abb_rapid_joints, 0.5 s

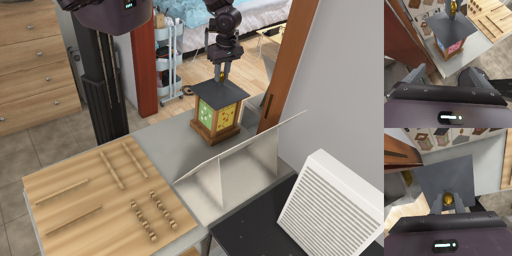R joints 122 -2 -133 87 -47 34 -147, 504 8 264, 0 0 -100, -55 -84 0, 26. L joints 102 89 -114 130 -44 9 67, 411 201 267, 29 -58 -76, -90 -44 0, 110. Torso joints 878. Base. Camera 826 -838 814, -34 66 -67, 87 49 4
T_ROB_R: MoveAbsJ [122.2,-1.7,-133.3,87.4,-46.9,33.8,-147.0], vmax, fine, tool0;
T_ROB_R: g_MoveTo 26.2;
T_ROB_L: MoveAbsJ [102.3,89.3,-114.2,130.2,-43.9,8.7,66.9], vmax, fine, tool0;
T_ROB_L: g_MoveTo 110.0;
Set_torso [878.3];
Set_base [0.0,0.0,0.0];

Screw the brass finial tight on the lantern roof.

T_ROB_R: MoveAbsJ [116.0,1.9,-124.8,84.8,-58.5,28.7,-106.9], vmax, fine, tool0;
T_ROB_R: g_MoveTo 0.0;
Set_base [0.0,0.1,0.0];
